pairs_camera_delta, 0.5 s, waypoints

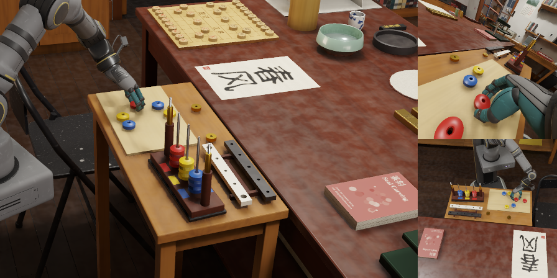R -199 -97 1877, 20 72 67, 57 47 -67, 31, tips 13 17 105, 20 61 106, 6 62 105. Base. Camera 944, 6 -85 -53

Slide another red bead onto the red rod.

position x=+18 y=-26 z=-42 rotation rx=+0.0 ry=+0.0 rz=+0.0 grip=-18 thumb thumb_x=+0 thumb_y=+7 thumb_z=-1 index index_x=+0 index_y=-5 index_z=-1 middle middle_x=-1 middle_y=-5 middle_z=-1 | base forward=+0 left=+0 turn_left=+0.0
